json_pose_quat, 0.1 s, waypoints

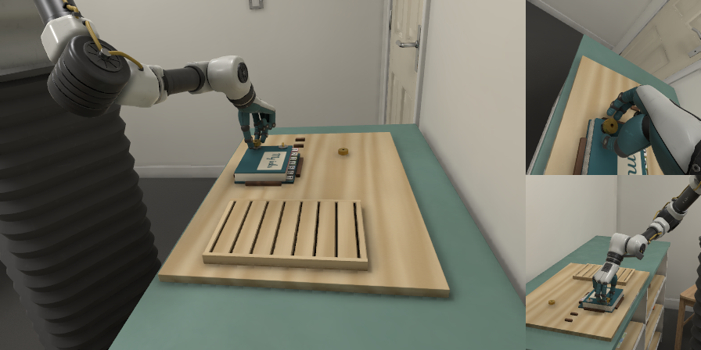R 347 -376 66, 0 -1 -100, 98 21 0, 32, tips 15 23 124, 24 70 125, 6 70 125, -10 39 65, -21 39 59. Base. Camera -333 -1018 404, 67 61 -43, 64 -76 -9
{"arm": {"position": [0.347, -0.376, 0.066], "rotation": [0.003, 0.628, 0.778, -0.001], "gripper": 0.032, "thumb": [0.015, 0.023, 0.124], "index": [0.024, 0.070, 0.125], "middle": [0.006, 0.070, 0.125], "ring": [-0.010, 0.039, 0.065], "little": [-0.021, 0.039, 0.059]}, "base": [0.000, 0.000, 0.000]}

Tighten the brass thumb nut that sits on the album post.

{"arm": {"position": [0.347, -0.377, 0.067], "rotation": [0.003, 0.487, 0.873, 0.000], "ring": [-0.010, 0.039, 0.066], "little": [-0.021, 0.040, 0.058]}}
